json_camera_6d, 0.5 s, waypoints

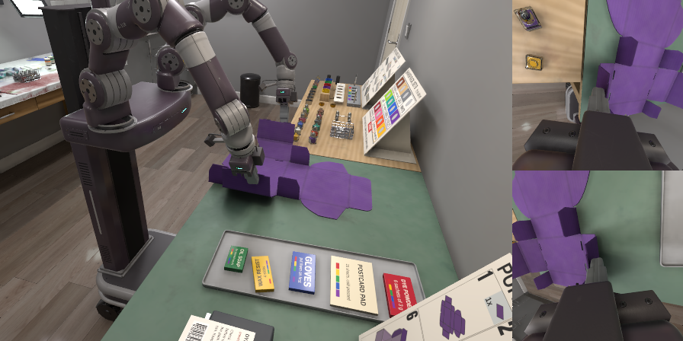R -9 22 871, 19 61 77, -22 79 -58, 0. L 105 -180 1220, -3 99 10, -28 9 -96, 0. Base. Camera 574, 5 -86 -51
{"right": {"position": [-0.009, 0.022, 0.871], "rotation": [0.957, 0.053, -0.285, -0.216, 0.789, -0.576], "gripper": 0.000}, "left": {"position": [0.105, -0.180, 1.220], "rotation": [0.960, 0.058, -0.273, -0.278, 0.090, -0.956], "gripper": 0.000}, "base": [0.000, 0.000, 0.000]}

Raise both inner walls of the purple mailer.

{"right": {"position": [0.013, -0.040, 0.919], "rotation": [0.957, 0.044, -0.288, -0.204, 0.807, -0.555], "gripper": 0.000}, "left": {"position": [0.086, -0.169, 1.143], "rotation": [0.959, 0.054, -0.277, -0.280, 0.061, -0.958], "gripper": 0.000}, "base": [0.000, 0.000, 0.000]}
